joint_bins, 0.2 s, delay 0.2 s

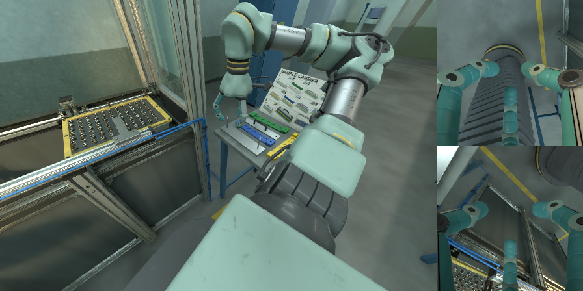R joints 12 107 9 122 -105 122 82, 289 -432 290, 0 0 -100, 0 100 0, 60, tips 0 -38 146, 33 19 146, -33 19 146. L joints 124 83 -100 109 -135 145 -27, 346 476 266, 0 0 -100, 100 3 0, 32, tips 0 24 147, 21 -12 146, -21 -12 146. Torso joints 432. Base. Head -53 44. Camera 72 -64 571, 43 -57 -70, -79 -61 0

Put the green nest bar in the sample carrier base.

128 128 128 128 128 128 128 107 128 128 128 128 128 128 128 128 128 128 128 128 128 128 128 128 58 128 128 128 128 128 128 128 128 128 128 151 126 105 128 128
